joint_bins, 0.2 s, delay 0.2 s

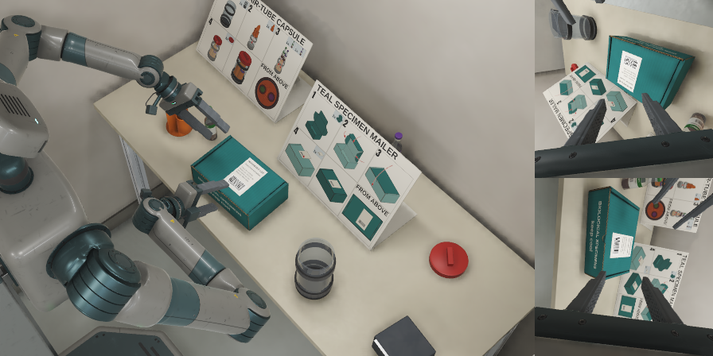R joints 35 16 -89 118 -20 -96 -7, 508 29 980, 82 7 -57, 57 4 82, 70. L joints 57 54 -85 98 86 -29 -117, 636 198 991, 35 -61 -71, -34 62 -70, 70. Torso joints 929. Base. Camera -74 -898 2697, 35 43 -83, 76 -64 -1

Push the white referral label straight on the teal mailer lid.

128 128 128 128 128 128 128 139 128 128 128 128 128 128 128 140 128 128 128 128
